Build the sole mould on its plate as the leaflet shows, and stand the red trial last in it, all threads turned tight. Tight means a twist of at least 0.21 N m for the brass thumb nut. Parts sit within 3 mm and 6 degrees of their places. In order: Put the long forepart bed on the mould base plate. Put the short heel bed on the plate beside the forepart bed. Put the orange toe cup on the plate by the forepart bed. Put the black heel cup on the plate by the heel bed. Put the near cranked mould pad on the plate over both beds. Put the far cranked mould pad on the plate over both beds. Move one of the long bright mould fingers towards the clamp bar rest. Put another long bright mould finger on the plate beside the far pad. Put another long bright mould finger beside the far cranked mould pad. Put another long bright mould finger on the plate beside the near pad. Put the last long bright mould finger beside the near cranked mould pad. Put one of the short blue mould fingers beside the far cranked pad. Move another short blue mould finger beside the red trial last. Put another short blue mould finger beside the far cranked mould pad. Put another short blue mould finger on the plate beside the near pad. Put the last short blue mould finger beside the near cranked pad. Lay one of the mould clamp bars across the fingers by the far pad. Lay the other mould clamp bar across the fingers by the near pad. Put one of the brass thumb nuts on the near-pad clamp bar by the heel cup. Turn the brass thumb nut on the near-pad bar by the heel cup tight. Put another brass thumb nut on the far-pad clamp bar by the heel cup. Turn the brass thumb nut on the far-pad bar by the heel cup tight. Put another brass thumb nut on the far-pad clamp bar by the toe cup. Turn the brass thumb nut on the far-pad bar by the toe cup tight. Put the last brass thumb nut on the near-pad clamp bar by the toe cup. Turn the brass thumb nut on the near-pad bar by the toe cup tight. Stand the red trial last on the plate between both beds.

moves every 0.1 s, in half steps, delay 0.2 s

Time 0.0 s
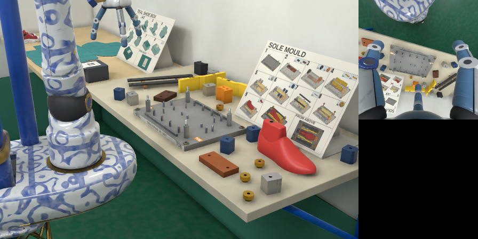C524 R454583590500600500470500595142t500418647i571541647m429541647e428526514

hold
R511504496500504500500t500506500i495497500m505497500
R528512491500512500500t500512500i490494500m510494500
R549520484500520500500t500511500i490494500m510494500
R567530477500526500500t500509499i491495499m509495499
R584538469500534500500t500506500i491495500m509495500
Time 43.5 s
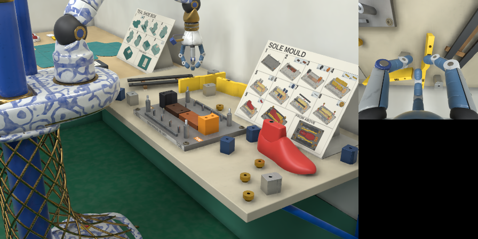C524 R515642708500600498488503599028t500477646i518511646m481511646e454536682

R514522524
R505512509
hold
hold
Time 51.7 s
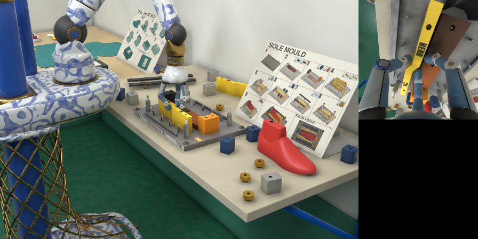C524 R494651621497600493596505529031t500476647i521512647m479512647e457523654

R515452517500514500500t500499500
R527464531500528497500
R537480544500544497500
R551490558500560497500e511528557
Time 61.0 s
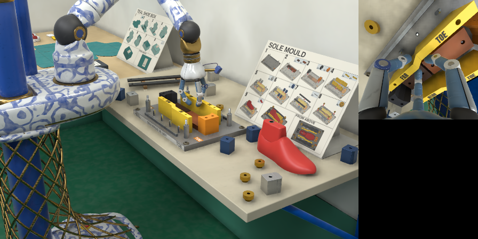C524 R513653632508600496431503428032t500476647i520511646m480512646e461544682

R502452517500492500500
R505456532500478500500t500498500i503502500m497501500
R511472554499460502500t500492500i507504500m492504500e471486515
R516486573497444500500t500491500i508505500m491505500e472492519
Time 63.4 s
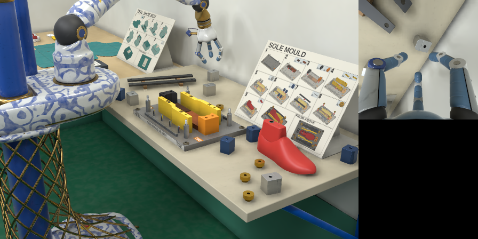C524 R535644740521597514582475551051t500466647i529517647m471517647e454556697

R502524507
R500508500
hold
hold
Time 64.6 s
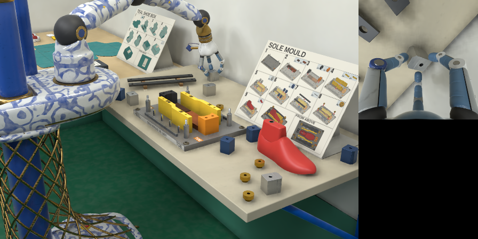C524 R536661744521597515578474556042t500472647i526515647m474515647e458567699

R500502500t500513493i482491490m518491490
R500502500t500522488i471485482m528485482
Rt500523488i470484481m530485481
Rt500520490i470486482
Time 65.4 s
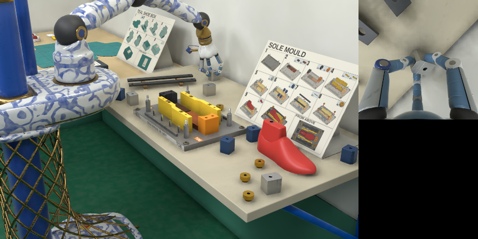C524 R536661744521597515578474556030t500481644i523510645m477509645e457565699

R452450448499518502500
R439460432499526502500
R439474432497526500500t500515493i468490482m532490482
R449486442497522500500
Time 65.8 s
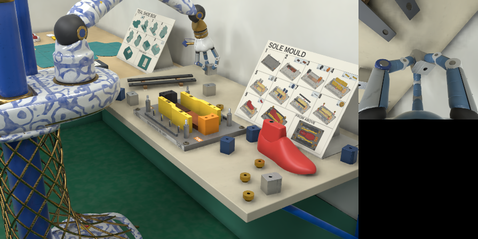C524 R528651735522597513584474548030t500481644i523510645m477510645e448548698

R458494452499518502500e466470499
R465496457499516502500t500514493i467490481m533490481
R460498454499518502500
R447502441499522502500
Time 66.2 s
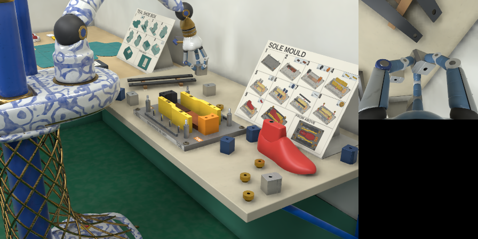C524 R518649723524597509590474534030t500481644i523510645m477510645e439540696

R440508433498526499500t500513494i467490480
R440516433498528499500
R453524446500522500500
R469530465500514500500t500512494i466490480m534491481
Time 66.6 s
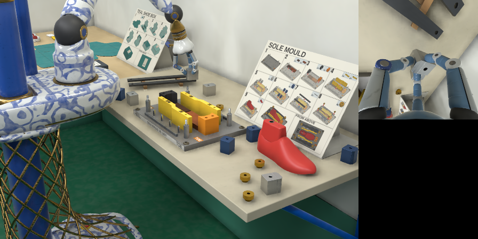C524 R506651710525597505595474518030t500481644i522511645m477510645e433533693

R484522482m534491480
R493510492t500511494i467491480
Rm534492481
Rt500511495
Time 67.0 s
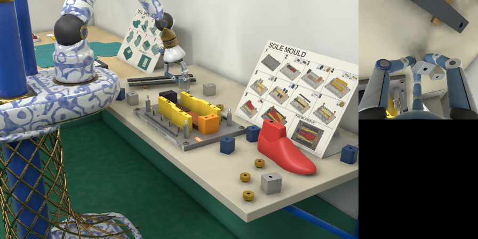C524 R500656703526597503596474510030t500481644i523511645m477510645e434532693

Rt500510495
R496502499i467492480
R488516499m534492481
R488524499t500509496i466492480
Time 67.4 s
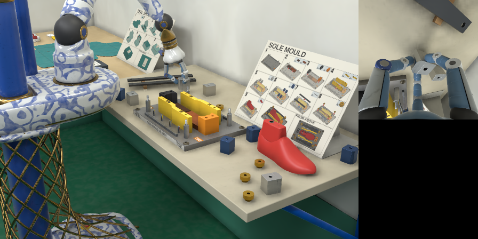C524 R500657703526597503596474510030t500481644i523511645m477511645e434533693

R493520499501500498500
R497512498m534493481
Ri466493480
Rt500508496i466493481
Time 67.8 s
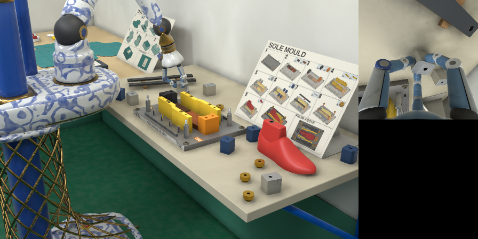C524 R499662703526596503596474510030t500481644i523511645m477511645e437534693

hold
Rt500508497
R500502500t500504499i483494493m517494493
Rt500499500i499500500m501500500
R500500500i501500500m499500500
Rt500498500i501501500m499501500
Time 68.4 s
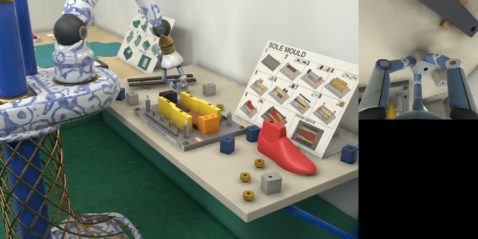C524 R499662703527596503596473510031t500481644i523511645m477511645e437534693

Rt500498500i501501500m499501500
Rt500497500i501502500m499502500
Rt500491501i505505500m495505500
Rt500490502m495505501
Rt500492502i503504501m496504501
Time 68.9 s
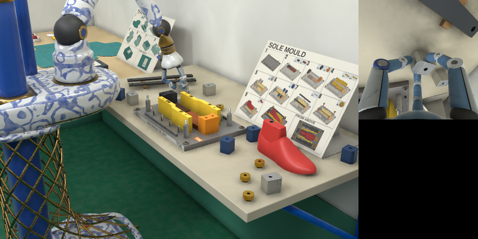C524 R499662703526596503596473510040t500476645i526513646m474513646e437534693

Rt500495501m499501501
hold
Rm501500500
hold
hold
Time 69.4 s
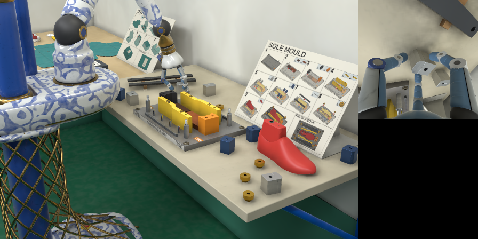C524 R499662703526596503596473510052t500467646i530517647m471517647e437534693

R501480498
R506458499t500498500i501500500m499501500
R516440495499492502500
R533434490499484502500
R551448486499480502500e512486479
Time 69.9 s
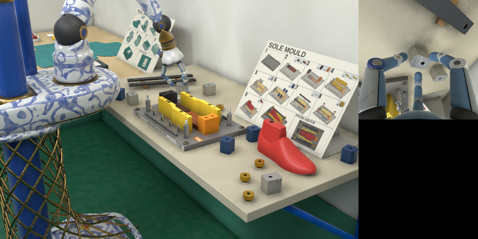C524 R500654703526596504596474512053t500465646i530517647m470517647e433530690

R564464484499478502500e532498482
R561482484499480502500e542504482
R557494486499482502500e544510483
R559502485500480500500
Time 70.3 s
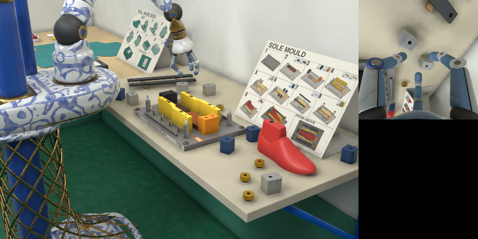C524 R512645699524597507593475527054t500465646i530517647m470518647e439528686

R566508483500478500500
R558516484500484500500
R539522489500490500500
R518514496
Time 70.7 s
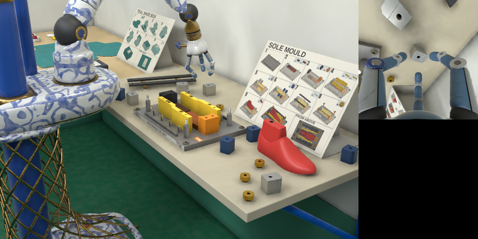C524 R525647696521597509588477540054t500465646i530517647m470518647e450533682

hold
hold
hold
hold
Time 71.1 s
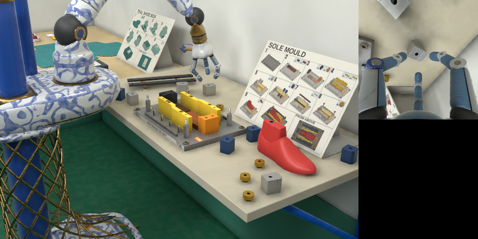C524 R528649696521597510587476542054t500465646i530517647m470518647e453535682

R502518501
R500536503501500498500
R500544503
R502540501t500502500i497499500m502498500
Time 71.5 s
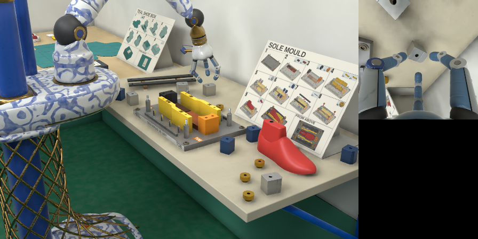C524 R528653696522597510587476542054t500465646i530517647m470518647e455537682

R500532500t500508500i492496500m507495500
R500522500t500511500i489494500m510494500
Rt500511500i489494500m511494500
R500502500t500508500i496498499m502500499
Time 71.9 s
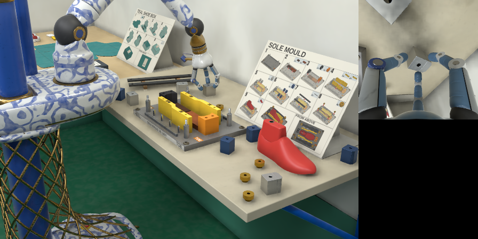C524 R528661696522597510587476542042t500472646i525514647m474514647e458541682

Rt500503498i492496496m509496496
R500502500500502500500t500511494i480489489m521489489
R500500500t500519489i470483481m532483481
Rt500517491i471485483m529485483
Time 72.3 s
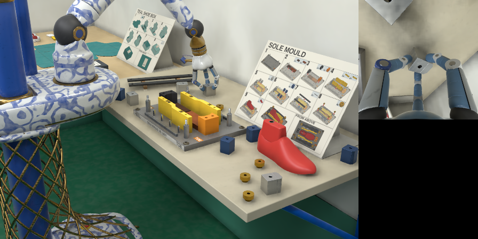C524 R528661696522597510588475542035t500477645i523512647m476512646e459541682

R500494500t500511495i477490488m523492489
R500478500m523494490
R501458498500502500500t500512494i475490487m524494488
R501450493502518504500t500514493i472489485m527492486
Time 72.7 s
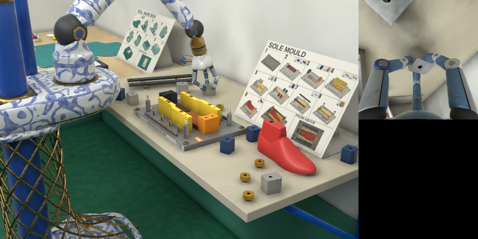C524 R528660696522597510588476541031t500479644i523510646m477509646e458540682

R500448490504534508500t500516492i470487482m530490484
R501454488507548511500t500517491i468486480m532489482
R503462487506556512500m532490482e484504521
R505468484505554514500i468487480e488510521
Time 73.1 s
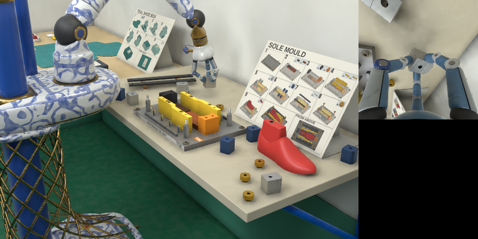C524 R528650694519598509596480519031t500479644i523510646m477509646e453537684

R504474482504550511500e495508514
R503478477503550510500
R502482474501548508500
R503488477501546508500
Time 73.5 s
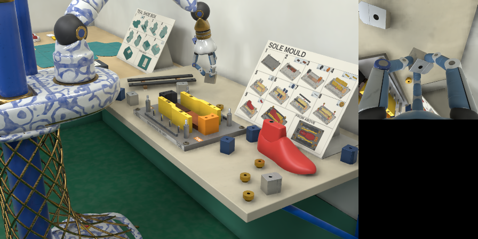C524 R529644690513599505597488479031t500480644i523510646m477510646e452539687

R503492477501544508500
R504494478501536506500
R502496481499532504500t500515493i467487480m533490482
R500496480499534504500
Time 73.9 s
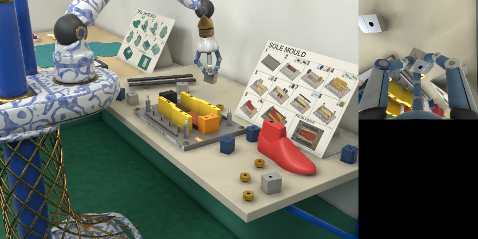C524 R530643685508600502585494448030t500480644i523510646m477510646e453541688

R501496476498540506500
R500496467498552509500
R498498460498566509500i466488479m533490481
R493498457494574508500e509524512
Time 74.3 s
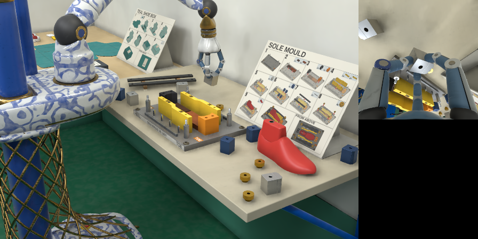C524 R530643680503600499565497424030t500480644i523510646m477510646e455543688

R489496459493574509500e506528515
R485496461491576508500
R482498461491572505500
R482498468491562505500
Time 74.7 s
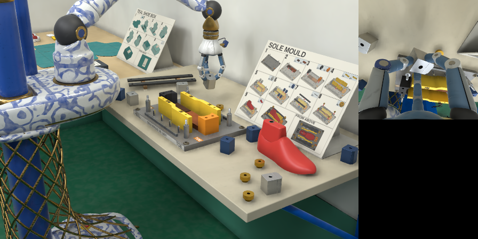C524 R527643670495600495513495401030t500481644i523510646m477511646e457549691

R483496476492550504500t500513493i466488479
R485496483493538502500
R488496486493530502500
R488498486493530502500
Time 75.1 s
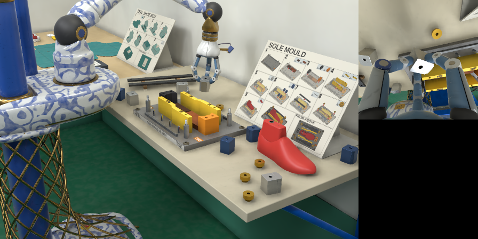C524 R523643664490599492473490404030t500481644i523510646m477511646e457551692

R487498485492534504500
R482498481489546504500t500513494i466489479m534490480e500520513
R480500477486554502500e496524518
R480504477486554502500
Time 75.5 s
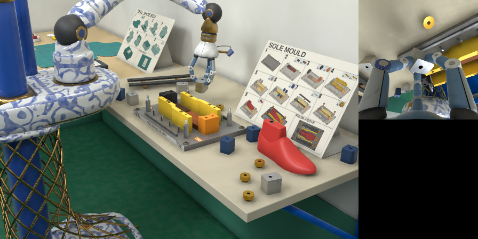C524 R520643661485598490447483417030t500480644i523510646m477511646e457554694

R480506480486550502500
R484512482490534500500
R487516487494518501500
R493510492497508500500
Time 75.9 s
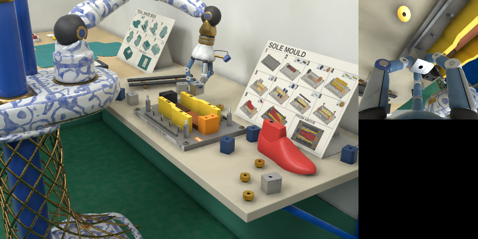C524 R516645656480597487422476442030t500480644i523510646m477511646e457558696

Rt500512494i465490479
hold
hold
R495510496499504502500t500511495m535491480
R491522493498508503500
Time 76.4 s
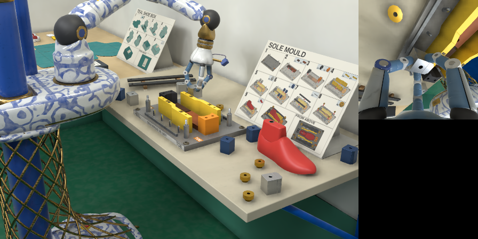C524 R515647655480597486420476446031t500480644i523511646m477510646e458559696

R493524492499506502500
R497522498i465491479m534491480
R500522500
R500520500
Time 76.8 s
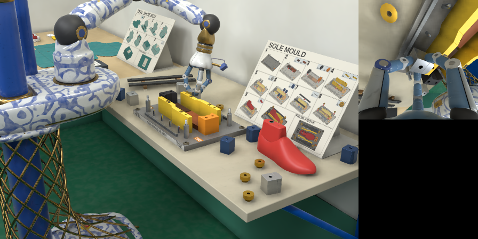C524 R514652654478597486418474449031t500480644i523511646m477511646e459562696

R500510500m534492480
hold
Rt500510495m534492481
R500498500
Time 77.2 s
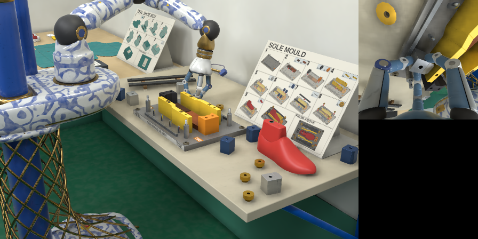C524 R514656654478597486418474449031t500480644i522511646m477511646e460564696

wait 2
R500500500t500505498i482493492m517494493
Rt500499500i499500500m501500500
Ri501500500m499500500
Rt500499500i501501500m499501500
Rt500498500i501501500m499501500
Rt500497500i501501500m499502500
Rt500497500i502502500m498502500
hold
Rt500498501
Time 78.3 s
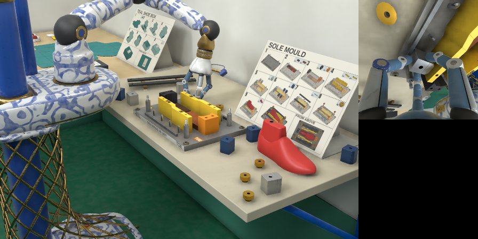C524 R514656654478597486418474449040t500475644i527513647m473513646e460564696

Rt500496501i501502500m500502500
Rt500495502m500502500
Rt500495501
Rt500497501i500501500
hold
Rm500501500
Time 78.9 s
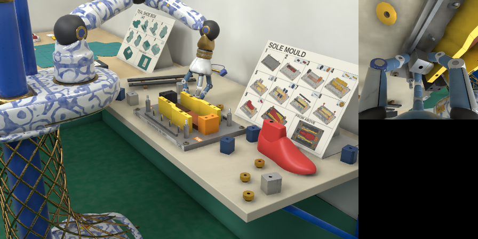C524 R514656654478597486418474449045t500470646i527515647m473515646e460564696

R500488500t500499500
R500472500e492492504
R498454499
R500438500
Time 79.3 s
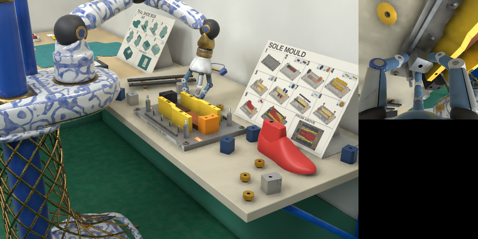C524 R514653654478597486418474449047t500469646i527515647m473516646e459563697

R500436500
R500446500
R500464500
R498484499
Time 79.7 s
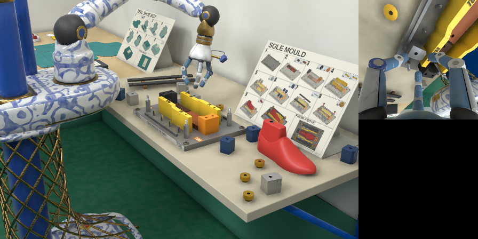C524 R514640654479597486418475449047t500468646i527515647m473516646e456556696

hold
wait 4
R501502498
hold
R500500500
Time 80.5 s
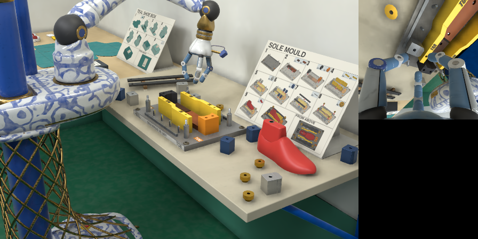C524 R513639654478597486418474449047t500468646i527515647m473516646e456555695

hold
hold
B499498500
B498491500
B495482500
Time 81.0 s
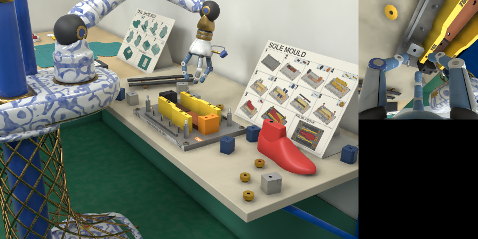C524 R513639654478597486418474449047t500468646i527515647m473516646e456555695

R502500497 B492472499
B491465499
B489459499
B488455499
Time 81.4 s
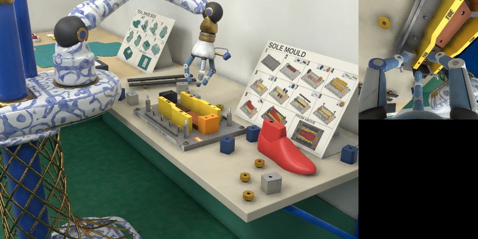C524 R517639642478597486418474449047t500468646i527515647m473516646e460555684

B487453499
B488454499
B489457499
B490463499
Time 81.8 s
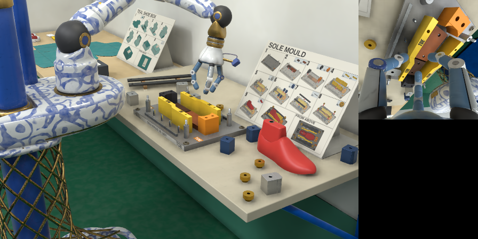C524 R523639622478597486418474450047t500468646i527515647m473516646e466555663

B491469500
B494477500
B497487500
hold
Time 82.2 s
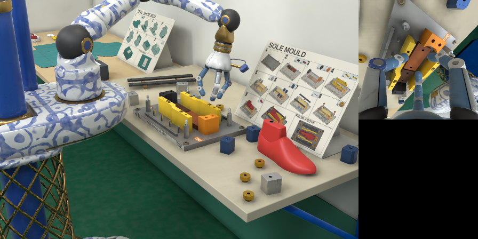C524 R527639608478597487418474450047t500468646i527515647m473516646e470555650

hold
hold
hold
R504500485503488500500
